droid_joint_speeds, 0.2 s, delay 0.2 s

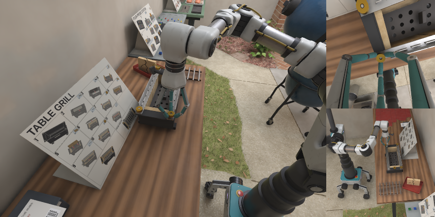R joints 108 23 -90 104 104 -93 -149, 555 8 996, -1 0 -100, -65 -76 1, 25, tips 0 -19 200, 17 9 200, -16 10 200. Torso joints 292. Base. Camera 447 443 1462, 22 -68 -70, -94 -34 3

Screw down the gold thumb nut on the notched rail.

[0.19, 0.00, -0.18, 0.02, 0.10, 0.14, 1.85, 0.97, 0.000, 0.097, -0.038, -0.125, -0.072, -0.057, 0.121, -0.076, -0.054, -0.009, 0.000, 0.000, 0.00]
